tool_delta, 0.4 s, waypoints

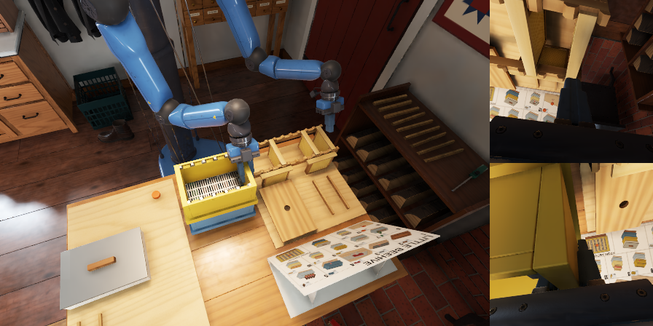R 32 717 423, 16 86 -48, 95 0 32, 20. L 371 751 676, 18 86 -47, 93 0 36, 0. Base. Camera 921, 3 83 55, 100 -4 0

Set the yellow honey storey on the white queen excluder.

R501500501502500499518 L499500500500500500501 B500500500
